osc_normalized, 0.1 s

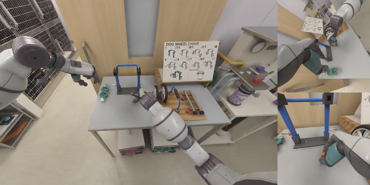R 650 -6 901, 24 47 -85, 91 -41 3, 15, tips 22 33 153, 23 84 155, 8 54 93. L 563 241 1162, 32 11 -94, -34 94 0, 16, tips 22 -32 153, 23 -84 155, 9 -54 93. Head -3 47. Camera 125 -4 1536, 68 -3 -73, -5 -100 0

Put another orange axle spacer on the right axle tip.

[0.002, 0.000, 0.001, 0.000, 0.000, 0.000, 0.88, 0.003, 0.022, 0.000, 0.003, -0.011, 0.000, 0.000, 0.000, 0.000, 0.000, 0.000, 0.000, 0.000, 0.000, 0.000, 0.72, 0.000, 0.000, 0.000, 0.000, 0.000, 0.000, 0.000, 0.000, 0.000, 0.000, 0.000]
